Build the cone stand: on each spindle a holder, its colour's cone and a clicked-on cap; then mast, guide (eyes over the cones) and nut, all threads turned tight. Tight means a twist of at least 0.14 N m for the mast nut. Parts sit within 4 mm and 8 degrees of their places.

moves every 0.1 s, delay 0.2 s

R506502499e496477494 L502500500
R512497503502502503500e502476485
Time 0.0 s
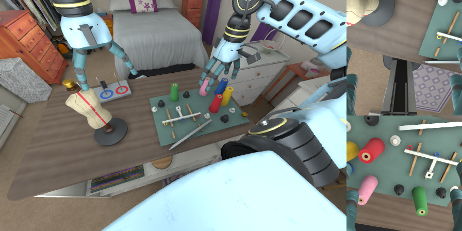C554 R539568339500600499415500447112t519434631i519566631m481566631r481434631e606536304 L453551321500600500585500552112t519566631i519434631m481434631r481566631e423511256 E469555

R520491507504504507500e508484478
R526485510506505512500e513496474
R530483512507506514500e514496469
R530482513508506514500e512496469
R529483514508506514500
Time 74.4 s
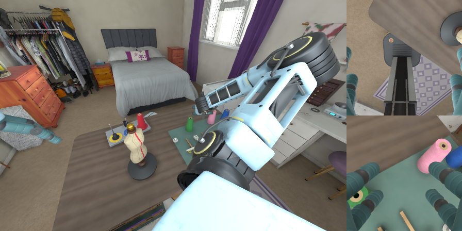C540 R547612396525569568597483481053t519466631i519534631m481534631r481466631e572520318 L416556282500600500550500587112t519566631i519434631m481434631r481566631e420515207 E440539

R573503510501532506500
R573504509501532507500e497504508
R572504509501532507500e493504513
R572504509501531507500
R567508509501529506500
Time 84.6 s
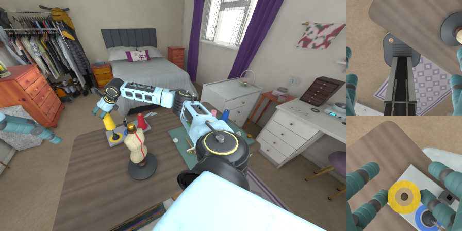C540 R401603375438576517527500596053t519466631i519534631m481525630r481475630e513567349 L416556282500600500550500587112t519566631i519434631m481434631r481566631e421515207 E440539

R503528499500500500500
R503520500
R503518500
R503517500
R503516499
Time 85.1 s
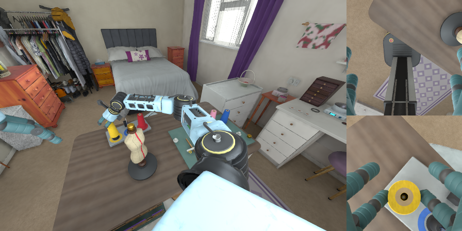C540 R401618375438577517527500596053t519466631i519534631m481525630r481475630e513572348 L416556282500600500550500587112t519566631i519434631m481434631r481566631e421515207 E440539

R502511499
R502506500
hold
hold
hold
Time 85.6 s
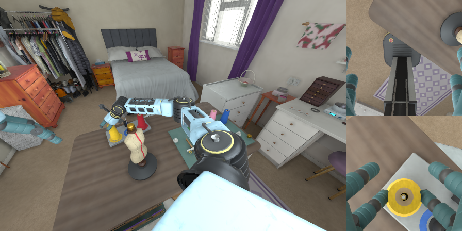C540 R401624375438577517527500596053t519466631i519534631m481525630r481475630e513574347 L416556282500600500550500587112t519566631i519434631m481434631r481566631e421515207 E440539

hold
Rm500515500r500485500
Rm500516501r500484501
Rm500518501r500482501
Rm500511500r500489500
Rm500502500r500498500
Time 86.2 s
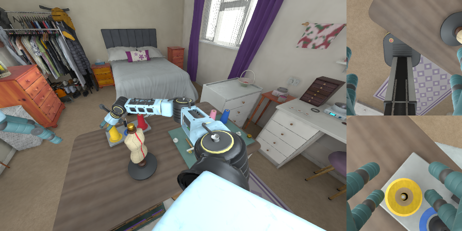C540 R401624375438577517527500596053t519466631i519534631m481536631r481464631e513574347 L416556282500600500550500587112t519566631i519434631m481434631r481566631e421515207 E440539

Rm500498500r500502500
Rm500497500r500503500
Rm500497500r500503500
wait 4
R502499499
hold
R502499499
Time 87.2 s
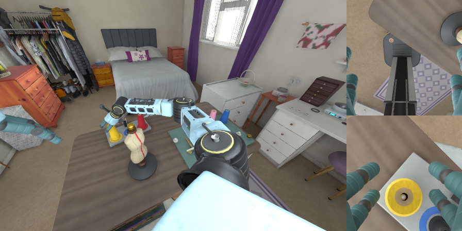C540 R401624375438577517527500596053t519466631i519534631m481539631r481461631e513574347 L416556282500600500550500587112t519566631i519434631m481434631r481566631e421515207 E440539

hold
hold
R507478501t500501500i500498500m500498500r500502500
R514457503500501500500t500505499i500492499m500492499r500508499
R527450506500505500500t500501500i500498500m500498500r500502500e513480507
R541462509499509500500t500498500i500502500m500498500r500502500
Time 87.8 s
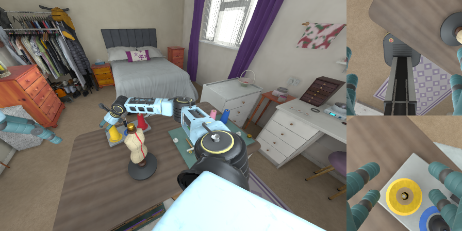C540 R402620375438577518527499596051t519466631i519534631m481538631r481462631e513574347 L416556282500600500550500587112t519566631i519434631m481434631r481566631e421515207 E440539

R555480512499514500500
R564492515500517500500
R570500517500518500500
R572503518500518500500
R573504517500517500500
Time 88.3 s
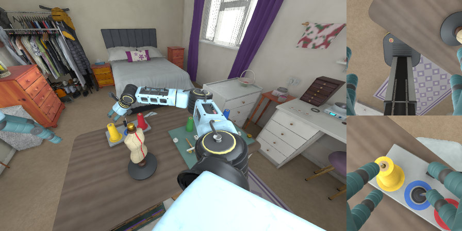C540 R420607380442576527542499591052t519465631i519534631m481535631r481465631e529566350 L416556282500600500550500587112t519566631i519434631m481434631r481566631e421515207 E440539

R574503517500517500500
R574503517500517500500
R574504517499518500500
R574504518500518500500
R574504518500518500500
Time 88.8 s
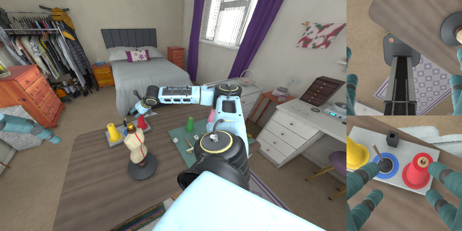C540 R449608387450576541563499578052t519465631i519534631m481535631r481465631e552559346 L416556282501600500550500587112t519566631i519434631m481434631r481566631e421515207 E440539

R574504518500517500500
R573504517500517500500e527484478
R573504517500517500500e525487477
R572503517500517500500
R573504517500517500500
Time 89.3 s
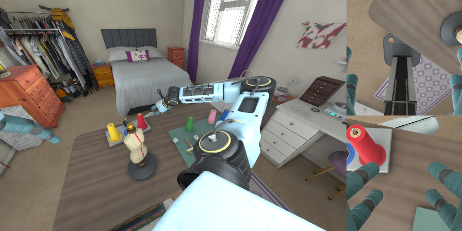C540 R479609394461575553580499560052t519465631i519534631m481535631r481465631e569548335 L416556282501600500550500587112t519566631i519434631m481434631r481566631e420515207 E440539

R573503517500518500500
R573504517500518499500
R572503517500518499500
R572503517500517500500
R572503517500517500500
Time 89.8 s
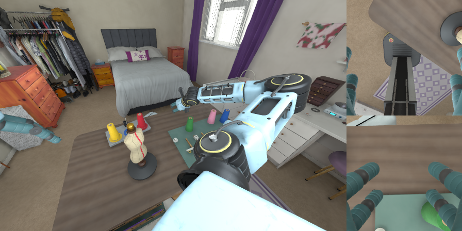C540 R509610401475575561593500538052t519465631i519534631m481535631r481465631e580542323 L416556282500600500550500587112t519566631i519434631m481434631r481566631e420515207 E440539

R573504517500517500500
R572504517500517500500
R573504517500517500500
R573503516500518500500
R572503516500518500500
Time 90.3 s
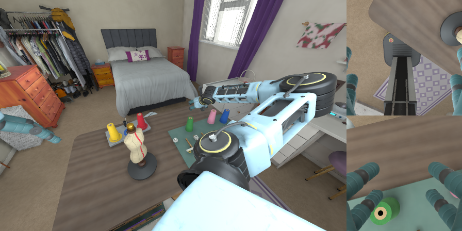C540 R539611409490575566599500514052t519465631i519534631m481535631r481465631e584538314 L416556282500600500550500587112t519566631i519434631m481434631r481566631e420515207 E440539

R572503516500518500500
R572503517500517500500
R572503517500517500500e500507505
R573504517500517500500
R572505517500517499500
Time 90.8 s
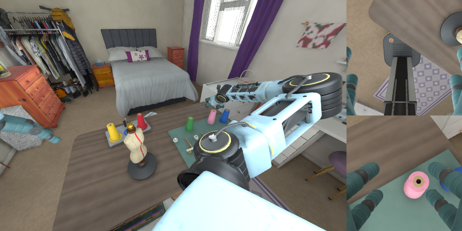C540 R569612415507575566599501489052t519465631i519534631m481535631r481465631e585537312 L416556282500600500550500587112t519566631i519434631m481434631r481566631e420515207 E440539

R567509516501516499500
R558513514501514499500
R539512510500509500500
R521508506500505500500
hold
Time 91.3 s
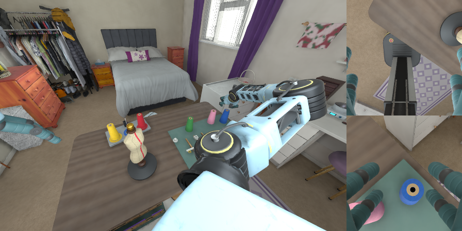C540 R596615421522574563595500467052t519465631i519534631m481535631r481465631e584543316 L416556282500600500550500587112t519566631i519434631m481434631r481566631e420515207 E440539

hold
hold
hold
hold
hold
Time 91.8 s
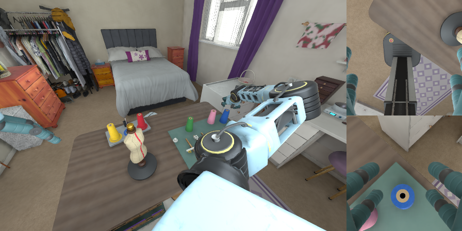C540 R599616422523574563594500465052t519465631i519534631m481535631r481465631e584544318 L416556282500600500550500587112t519566631i519434631m481434631r481566631e420515207 E440539

R502503503
R502504503
hold
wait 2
R503511502
R502521502
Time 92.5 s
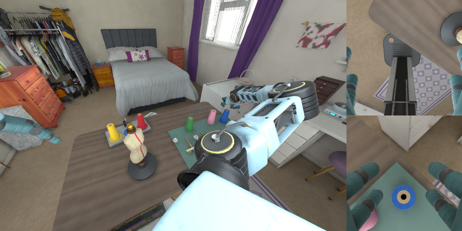C540 R598616422523574563594500465052t519465631i519534631m481535631r481465631e583545318 L416556282500600500550500587112t519566631i519434631m481434631r481566631e420515207 E440539

R502527502
R502525503
R503522502
R503518502
R503513501
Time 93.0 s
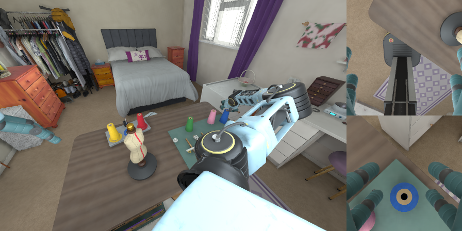C540 R598624422523574563594500465052t519465631i519534631m481535631r481465631e582547321 L416556282500600500550500587112t519566631i519434631m481434631r481566631e420515207 E440539

hold
hold
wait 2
Rm500488500r500512500
Rm500485499r500515499
Rm500483497r500518497
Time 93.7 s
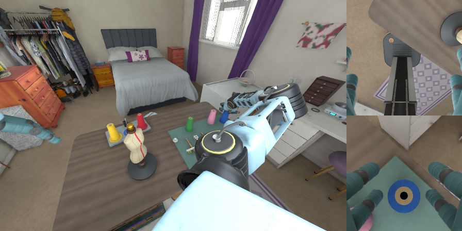C540 R598627422523574563594500465052t519465631i519534631m481535631r481465631e581549322 L416556282500600500550500587112t519566631i519434631m481434631r481566631e420515207 E440539

Rm500483495r500518495
Rm500483495r500518495
Rm500483495
hold
hold
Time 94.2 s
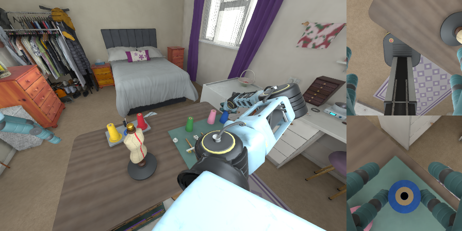C540 R598627422523574563594500465052t519465631i519534631m481525631r481476631e581549322 L416556282500600500550500587112t519566631i519434631m481434631r481566631e420515207 E440539

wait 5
R503478501
R502454501
R501433500
R497428499
R486434497500497500500
R473445496500494500500
R461463495500488501500
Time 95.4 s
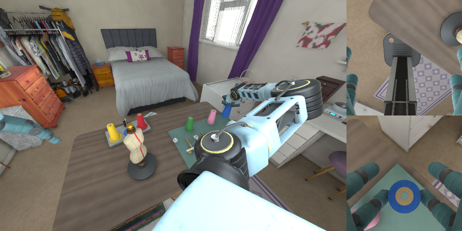C540 R598609422524574563594500465052t519465631i519534631m481525631r481476631e584542316 L416556282500600500550500587112t519566631i519434631m481434631r481566631e420515207 E440539

R454479493500482501500
R447491491500478501500
R439496489500476500500
R434498488499476500500
R431498488499476500500
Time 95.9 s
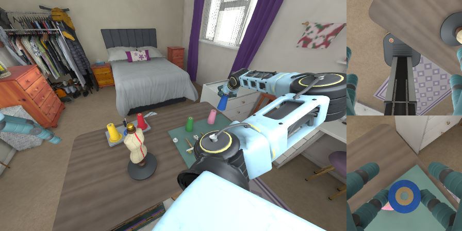C540 R582593419512574566598500481052t519465631i519534631m481525631r481476631e586536309 L416556282500600500550500587112t519566631i519434631m481434631r481566631e420515207 E440539

R430499488499476501500
R430499488499476501500
R430499487499476501500
R430498487500476501500
R430498487500476501500
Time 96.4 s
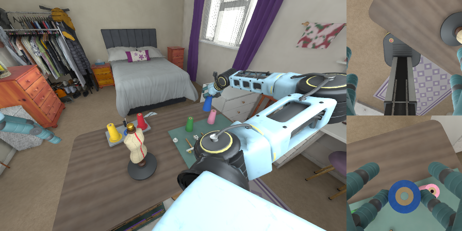C540 R552592414491575566599500515052t519465631i519534631m481525631r481476631e586536308 L416556282500600500550500587112t519566631i519434631m481434631r481566631e420515207 E440539

R430498487500476501500
R429498487499476501500
R430498487499476501500
R431498487500476500500
R431498487500476501500
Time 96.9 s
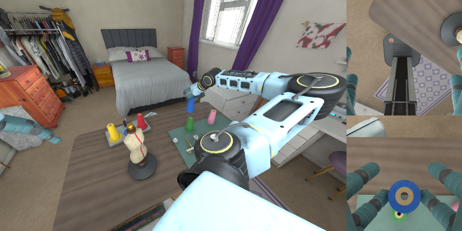C540 R522591408469575559588500547052t519465631i519534631m481525631r481476631e584538313 L416556282500600500550500587112t519566631i519434631m481434631r481566631e420515207 E440539

R431497486500476501500
R431497486500476501500
R431497486500476500500
R431498487500476500500
R431498486499477500500
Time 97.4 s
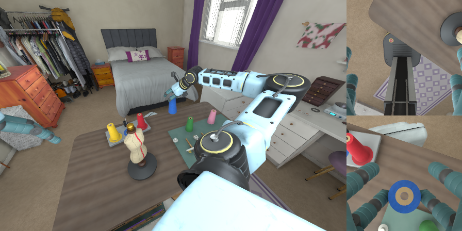C540 R492589402451575545568500574052t519465631i519534631m481525631r481476631e578543326 L416556282500600500550500587112t519566631i519434631m481434631r481566631e420515207 E440539

R431498486499477501500
R431498486500477501500
R431498486500476501500
R431497486500476501500
R431497486500476501500e426528526
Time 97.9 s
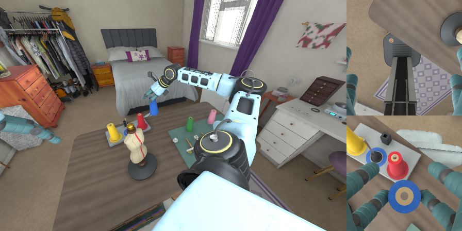C540 R462588396440576525539501592052t519465631i519534631m481525631r481476631e562551340 L416556282500600500550500587112t519566631i519434631m481434631r481566631e420515207 E440539

R431497486500477501500e420522520
R433499486501478501500
R443507487501481500500
R456516490501485500500
R475516494500491500500
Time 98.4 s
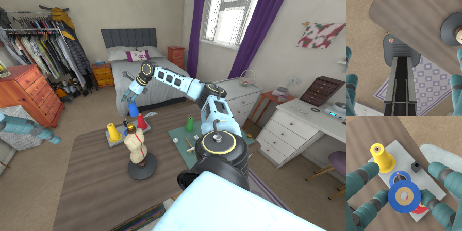C540 R432587390434575503506501600052t519465631i519534631m481525631r481476631e536561350 L416556282500600500550500587112t519566631i519434631m481434631r481566631e421515207 E440539

hold
hold
hold
hold
hold
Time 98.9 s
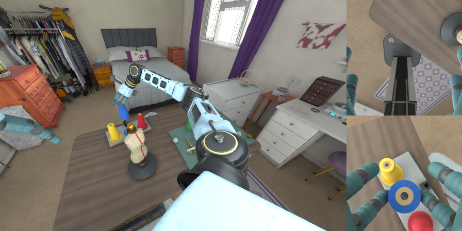C540 R420591387435576494492501600052t519465631i519534631m481525631r481476631e523564350 L416556282500600500550500587112t519566631i519434631m481434631r481566631e421514207 E440539

R502515500501500501500
R503529500
R504543500
R504548500
R504551500
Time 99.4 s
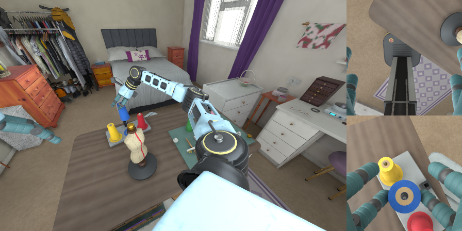C540 R420595387434575494492500600052t519465631i519534631m481525631r481476631e524565350 L416556282500600500550500587112t519566631i519434631m481434631r481566631e421515207 E440539

R503549500
R503540500
R503529500
R503521499
R503518499
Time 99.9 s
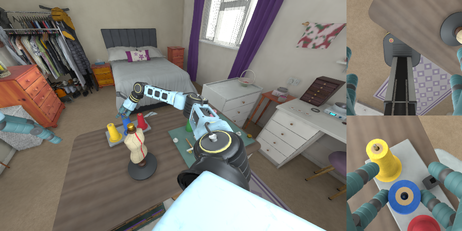C540 R420614387434575494492500600052t519465631i519534631m481525631r481476631e525572349 L416556282500600500550500587112t519566631i519434631m481434631r481566631e421515207 E440539

R502517499
R502516500
R502512500
hold
hold
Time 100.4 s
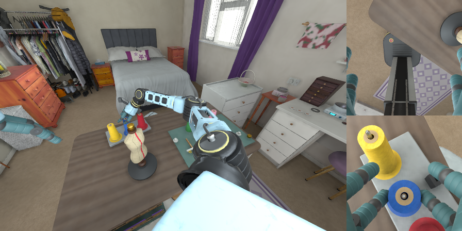C540 R420622387434575494492500600052t519465631i519534631m481525631r481476631e524575348 L416556282500600500550500587112t519566631i519434631m481434631r481566631e421514207 E440539

hold
hold
Rm500515500r500485500
Rm500516501r500483501
Rm500518501r500482501
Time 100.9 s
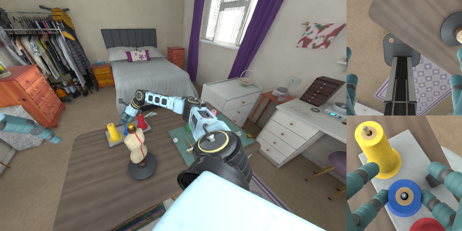C540 R420623387434575494492500600052t519465631i519534631m481525631r481475631e523575348 L416556282500600500550500587112t519566631i519434631m481434631r481566631e421515207 E440539

Rm500511499r500489499
Rm500502499r500498499
Rm500498500r500502499
Rm500497500r500503500
hold
hold
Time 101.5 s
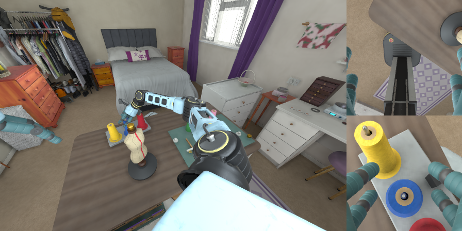C540 R420623387434575494492500600052t519465631i519534631m481540631r481459631e523575348 L416556282500600500550500587112t519566631i519434631m481434631r481566631e421515207 E440539

Rr500501500
hold
R503500499
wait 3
R504479499t500506500i500494500m500494500r500506500
R509460498t500512500i500488500m500488500r500512500e500484504
R524455495500502500500m500488500r500512500
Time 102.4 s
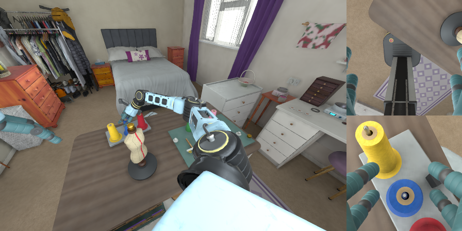C540 R420623387434575494492500600052t519465631i519534631m481539631r481461631e524575348 L416556282500600500550500587112t519566631i519434631m481434631r481566631e421515207 E440539

R542468492500504500500t500504500i500496500m500488500r500512500
R556489489499505500500t500503500i500497500m500495500r500505500
R562506489499505500500m500495500r500505500
R564518488499505500500t500503499i500495499m500496499r500505498
R564523488499506499500t500508498i500487497m500487497r500514496
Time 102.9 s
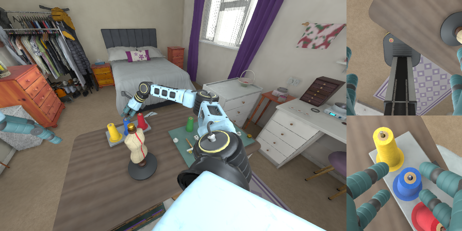C540 R431610385434575498496499600032t519476631i519524631m481525631r481475631e538567349 L416556282501600500550500587112t519566631i519434631m481434631r481566631e421515207 E440539

R564524488499506499500t500502500i500497499m500496499r500505499
R565524488499505499500t500498501i500504501m500502501r500497501
R565524488499505499500
R566524488499505499500t500497501e526474481
R565524488499505499500i500502501e526480479
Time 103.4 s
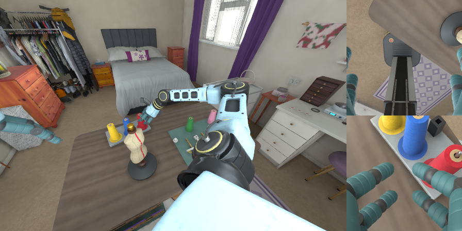C540 R456618380434575503504500600021t519480630i519518630m481518630r481483630e559554343 L416556282501600500550500587112t519566631i519434631m481434631r481566631e420515207 E440539

R565524489500505499500
R565524489500505499500
R564524489500506499500
R559527490499505500500
R552529491499505500500
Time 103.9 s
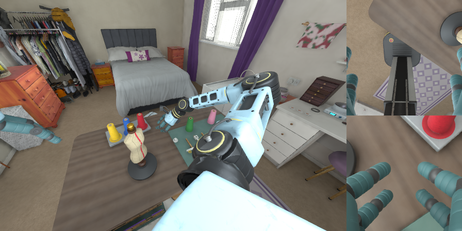C540 R482627375436576508512500599029t519478631i519523631m481522631r481478631e572544332 L416556282501600500550500587112t519566631i519434631m481434631r481566631e420515207 E440539

R535523494
R520514498
hold
hold
R502502501500500499500
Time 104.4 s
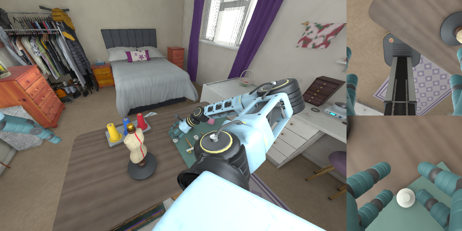C540 R499636371436576512518500598029t519478631i519523631m481522631r481478631e579546324 L416556282500600500550500587112t519566631i519434631m481434631r481566631e420515207 E440539

hold
hold
hold
R503512501
R503521501
